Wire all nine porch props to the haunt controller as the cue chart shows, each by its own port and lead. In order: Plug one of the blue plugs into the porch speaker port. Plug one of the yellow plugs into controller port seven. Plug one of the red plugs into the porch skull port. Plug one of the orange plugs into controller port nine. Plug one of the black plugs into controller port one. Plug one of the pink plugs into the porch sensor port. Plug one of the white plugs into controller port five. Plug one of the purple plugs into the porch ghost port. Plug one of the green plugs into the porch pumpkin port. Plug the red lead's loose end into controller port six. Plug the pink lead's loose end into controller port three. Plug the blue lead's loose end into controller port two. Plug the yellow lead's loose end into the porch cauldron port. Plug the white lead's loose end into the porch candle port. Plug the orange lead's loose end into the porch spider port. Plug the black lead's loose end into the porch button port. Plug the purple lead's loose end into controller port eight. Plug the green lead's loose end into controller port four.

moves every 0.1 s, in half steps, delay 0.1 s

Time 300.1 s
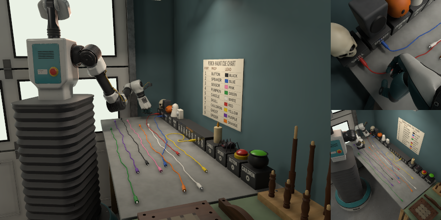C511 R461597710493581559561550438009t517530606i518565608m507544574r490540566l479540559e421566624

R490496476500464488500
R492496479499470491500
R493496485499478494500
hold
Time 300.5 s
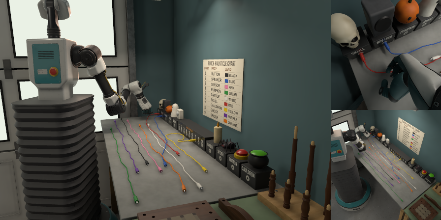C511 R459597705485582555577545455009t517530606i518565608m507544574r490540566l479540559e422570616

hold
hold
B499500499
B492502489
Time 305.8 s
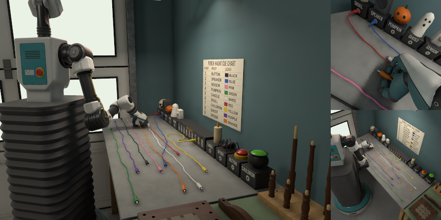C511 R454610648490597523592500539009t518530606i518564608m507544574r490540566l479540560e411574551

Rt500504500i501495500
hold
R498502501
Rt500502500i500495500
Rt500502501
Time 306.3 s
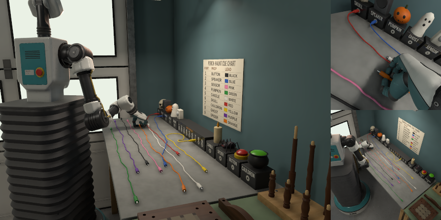C511 R454611648490597523592500539004t518533606i518560607m507544574r490540566l479540560e411574551

Rt500500501i500500501
R497502499t500502498i500498498m500500499r500500499l500500499
Rt501506496i502493496m500500497r500500497l500500497
R497500499t501509495i502490494
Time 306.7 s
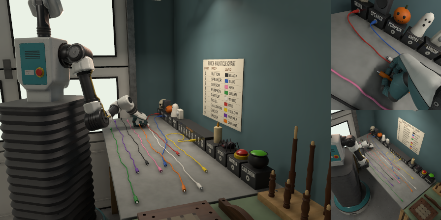C511 R454611648490597523592500539002t518534606i518558607m507544574r490540566l479540559e411574551

R498492501i502491496m500500497r500500497l501500497
R498482501t501508497i501492497m500500497r500500497
R498472501t500505499i500495499m500500497r500500497l500500498
R498466501t501503499i500496499m500500497r500500497l500500498
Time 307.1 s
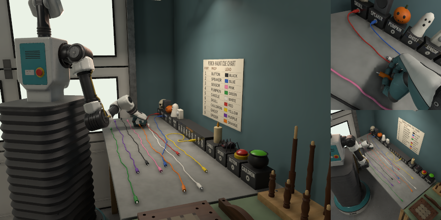C511 R454610648490597522592500539000t518535605i520556607m507544570r490540562l479540556e411574551

R498458501m500500497r500500497l500500498
R498452501t501504498m500500497l500501498
R498456501m500500497r500501498l500501498
R498466501
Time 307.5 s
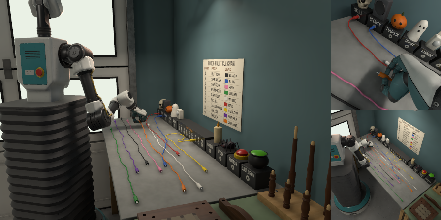C511 R454604648490597522592500539001t518535606i519557608m507544566r491540559l479540553e414573551

R498478501m500501498r499501499l500501499
hold
hold
Rr500502499
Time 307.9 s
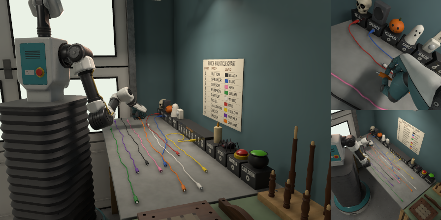C511 R454598648490597522592500539001t518535606i519557608m507545563r490541557l478541551e416573552

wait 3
R498498501
hold
hold
R515498498499510503500
R534496494499520505500
R549496492495528508500
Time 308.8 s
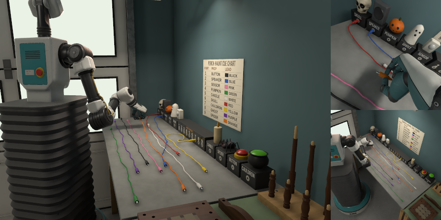C511 R454598648490597523593501538001t518535606i519557608m507545563r490542556l478542551e417572552

R555494490495532510500
R557494489495532510500
R554494489496532509500
R545494489498526508500
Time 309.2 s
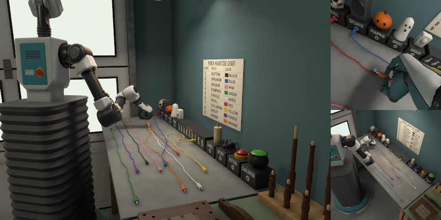C511 R465598646488597522598508518001t518535606i519557608m507545563r490542556l478542551e428568554

R533496492497520507500
R519496496498512504500
hold
hold
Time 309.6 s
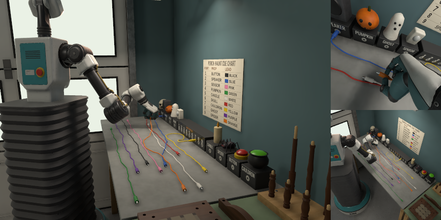C511 R472598645487597522599513504001t518535606i519557608m507545563r490542556l478542551e435564556

hold
hold
B500500499
B500500493
B501500481
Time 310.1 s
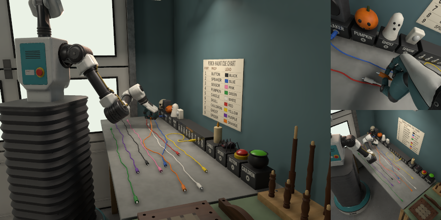C511 R472598645487597522599513503001t518535606i519557608m507545563r490542556l478542551e435564556

B501499467
B502499455
B502498444
B502498434
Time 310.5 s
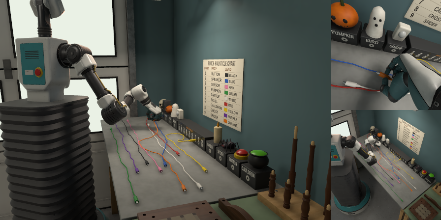C511 R478598634489597523599513495001t518535606i519557608m507545563r490542556l478542551e433564548

B502498427
B503499423
B503498421
B503498425
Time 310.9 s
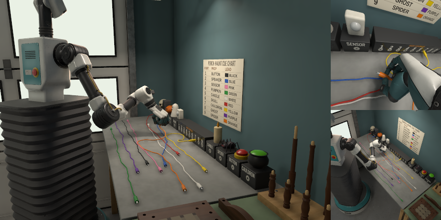C511 R490598602494597525595513472001t518535606i519557608m507545563r490542556l478542551e427564532

Rt501503499i500495497 B503498428
B502499435
Ri501495497 B502499445
B502499455
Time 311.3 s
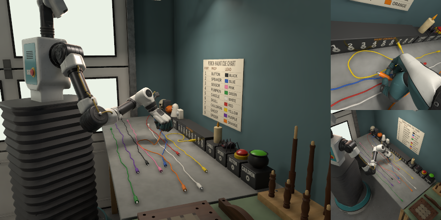C511 R494598576499597526589513455001t518534606i519556608m507545563r490542556l478542551e418564516

B501499468
B500500481
hold
hold
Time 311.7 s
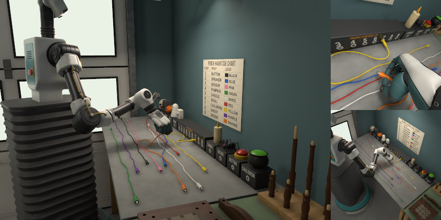C511 R494598561502597526583513446001t518534606i519556607m507545563r490542556l478542551e412564510

hold
hold
hold
R510498485500510500500
R521500469500520500500
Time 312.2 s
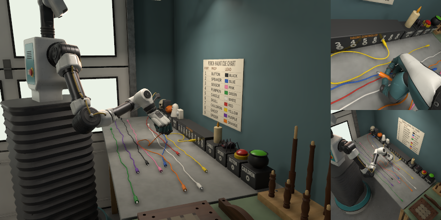C511 R494598562502597526583513446001t518534606i519556607m507545563r490542556l478542551e412564510

R533502450502530499500
R538504442502536499500
R540504439503538501500
R541504440501538502500
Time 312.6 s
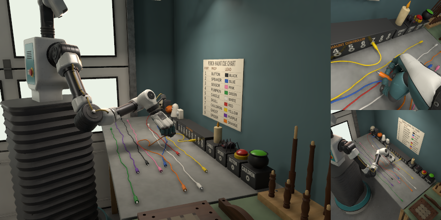C511 R500599553506596526573513433001t518534606i519556607m507545563r490542556l478542551e416560505

R541504440500538500500
R541504440500538500500
R541504440502538499500
R541504440502538499500
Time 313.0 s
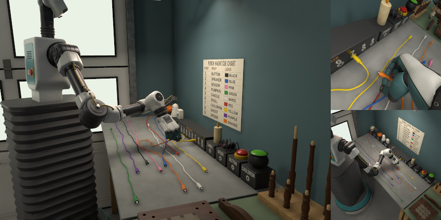C511 R508600541512596524553514417002t518534606i519556607m507545563r490542556l478542551e422555503

R543510447500536500500
R544514457500530500500
R538520477500520500500t501505498
R528520492t501506497i501494496
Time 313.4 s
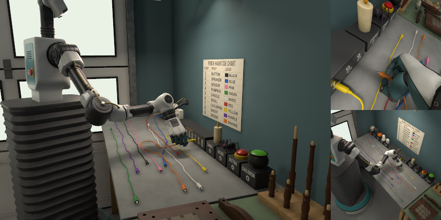C511 R517603531517596522532516407002t518534606i519556607m507545563r490542556l478542551e428554507

R514512501t501507497i501493496
Rt501504498i501496498l500500499
hold
hold
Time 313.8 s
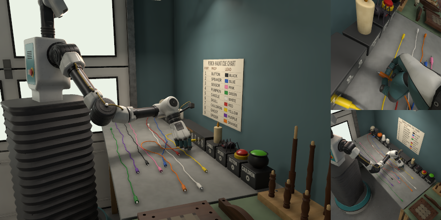C511 R521606530518596521529515405001t518534606i519556607m507545563r490542556l478542551e429556512

Rt500504498
hold
hold
hold
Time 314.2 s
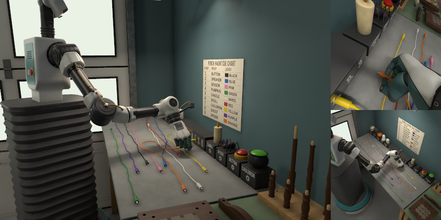C511 R521606530518596521529515405001t518534606i519556607m507545563r490543556l478542550e429556512

R497494499
hold
hold
R498496501
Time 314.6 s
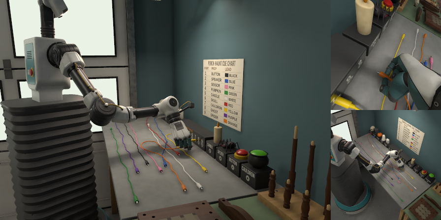C511 R521606530518596521529515405001t518534606i519556607m507545563r490543556l478542550e429556512

hold
R510496505500498500500
R529498510500492500500
R541498515501488502500
R540500513501488502500
R531498509
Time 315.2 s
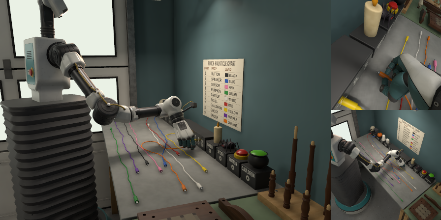C511 R526606531517596522533516407001t518534606i519556607m507545563r490543556l478542550e432556517

R522496506
R515496505499500498500
R510496505
R510496505
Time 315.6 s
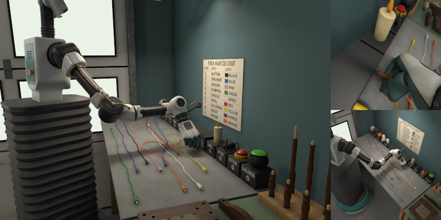C511 R531606533516596523535516408001t518534606i519556607m507545563r490543556l478542550e436556523

R509496504
R507494503
R504494502t501506498i500495498
Rt502507497i501494497
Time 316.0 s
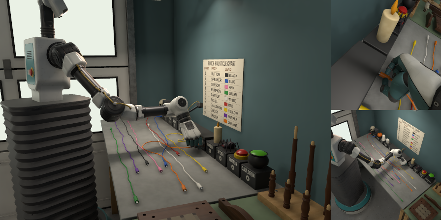C511 R533606533516596523535516408001t517535606i519556607m507545563r490543556l478542550e437555525

Rt502508496i501493496
Rt503509496i502492495
Rt503512494i503488493l500500501
Rt504520488i504482487m500500501r500500501l501500501
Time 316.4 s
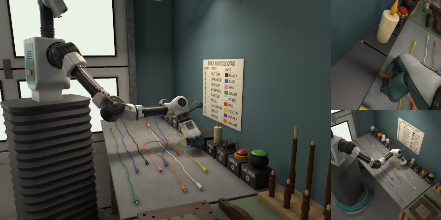C511 R533606533516596523535516408001t517535605i519556607m507545563r490543556l478542550e437555525

R502496503t504523485i505479485
R505494504500504500500t504524485i505478484m499500500r500501500
R507494508500508500500m500500499
R508492509500512500500
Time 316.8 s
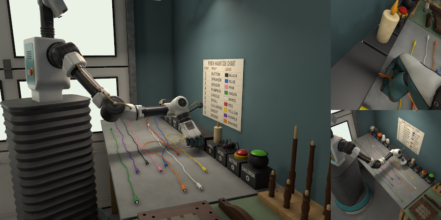C511 R533606533516596522535516408000t517536605i519556607m507545564r490543557l479542551e437555526

R508494509500512500500t506523484
R512492509499510498500
R512492509501508497500
R512490509501506497500
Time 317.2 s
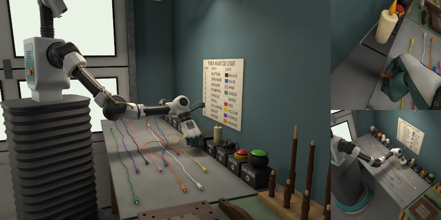C511 R534606534517596521528516405000t516537605i519556607m507545563r490543557l479542551e439555530

R511488507
R512490509
R513492511
R513494511t506523484i506477483r500500499l500500499
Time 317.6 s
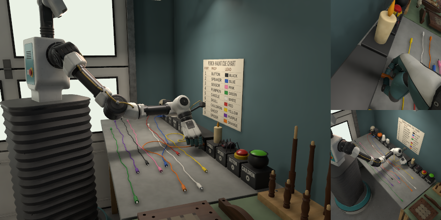C511 R534606534518596520525515404000t515537605i519556608m507545563r490543557l479542551e440555531

R511496507500500500500
R509492504
R511490503
R512490504
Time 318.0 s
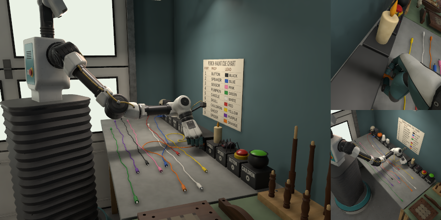C511 R535606534518596520524515404000t515537605i519556608m507545563r490543556l478542550e440554532

R511490507
hold
hold
R508492505t503513493i503487492
R502494503501496497500t500501500i500499500
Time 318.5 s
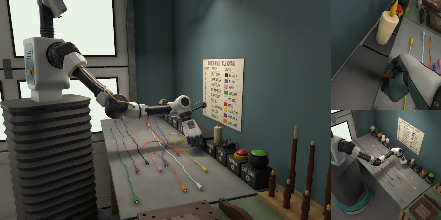C511 R535606534518596520524515404000t515537605i519556608m507545563r490543556l478542550e440554533

R500496500t500498500i500502500
R497498499502496499500t501496501i500503500
R495498499t501493500i499507499m500499503r500499502l500499501
R492496498500498500500t502493500i499507499m500499507r500496503l500499503
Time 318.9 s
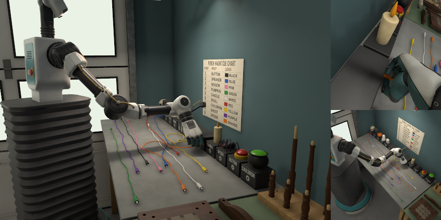C511 R536606534519596521526516405003t515534606i518559608m507545563r490543556l478542550e440555531

R486484497t502497500i499504500m500498507r500499505l501498506
R482474497t502501500m499500506r500499504l500500504
R475468494i500499500m499500505l500500502
R469470491i500499500r500500502l500500502
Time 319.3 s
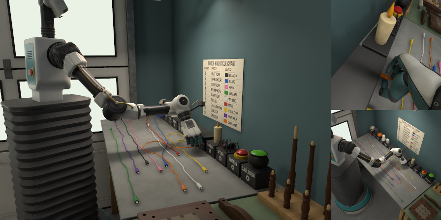C511 R534604534519596521527516405010t517529606i517565608m506543571r490541561l478540556e438555527

R455472487m500500502r500500502
R446474483r500500502
R447480485r500500502l500500502
R456484489r500500502
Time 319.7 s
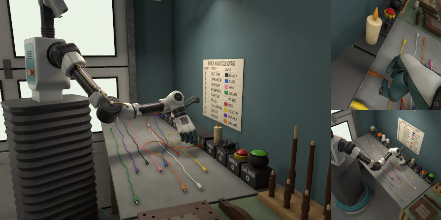C511 R526599531519596521527515405009t518530606i517565608m506543574r490541563l478540557e434554516

R474490495r500500502
Rl501499501
R498496501
hold
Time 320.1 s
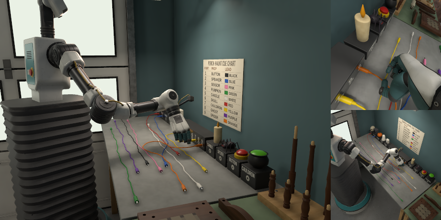C511 R521598530519596521527516405009t518530606i518565608m506543574r490540566l478539559e431552508

hold
R489496516500490500500t500499501
R477496535500482500500
R464496552500472500500t500499500
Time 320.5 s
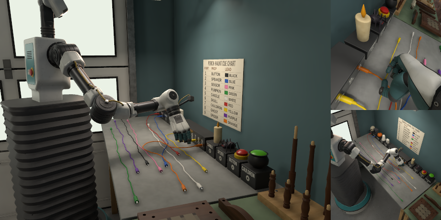C511 R520597530518596521529516405009t518530606i518565608m506543574r490540566l479539560e431552508

R457496565501466502500
R453498570501464502500
R454496572501464502500
R455498569501464502500
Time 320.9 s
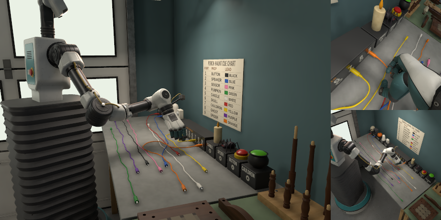C511 R514597540514596525545516412010t518529606i518565608m506543574r490540566l479539560e426556508

R459496564500466500500
R466498553500472500500
R474496539500480500500
R486498523
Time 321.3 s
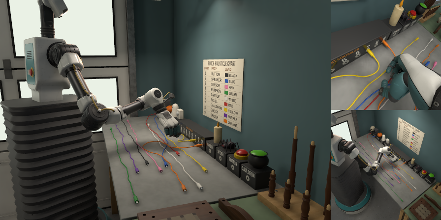C511 R505597553507596527564516425010t518529606i518565608m506543574r490540566l479539560e420561511

R493498509501496502500
hold
hold
R498496501
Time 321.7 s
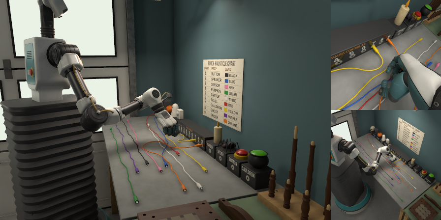C511 R503597557505596528569517429010t518529606i518565608m506543574r490540566l479539560e419562513

B500502503
B500508512
B499517526
B498527540
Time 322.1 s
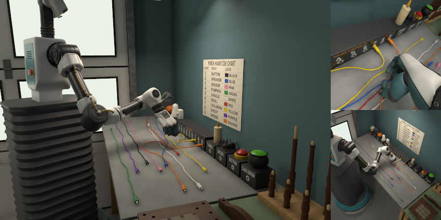C511 R502598559504596528570517430010t518529606i518565608m506543574r490540566l479539560e420562514

B498536552
B498542562
B497547570
B496550576
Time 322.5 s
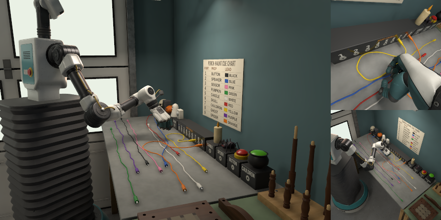C511 R493597591500596528579517441010t518529606i518565608m506543574r490540566l479539560e417563535

B495552577
B495551576
B495549574
B496545569
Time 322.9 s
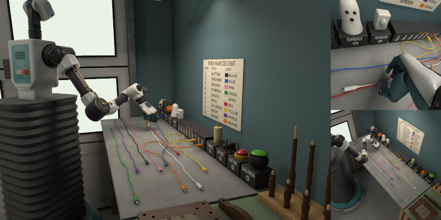C511 R469597637494596527590517460010t518529606i518565608m506543574r490540566l479539560e408562564

B497540560
B498533549
B499525538
B499515524
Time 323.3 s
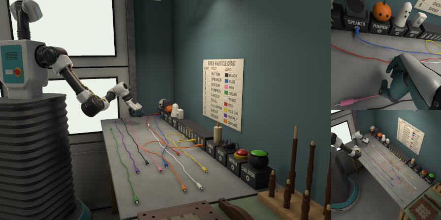C511 R443597669489596526596517476010t518529606i518565608m506543574r490540566l479539560e396562587

hold
hold
hold
hold
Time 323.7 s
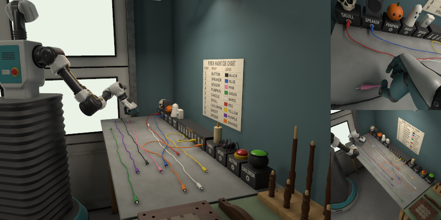C511 R437597675488596525597517481010t518529606i518565608m506543574r490540566l479539560e393562592

hold
hold
hold
hold
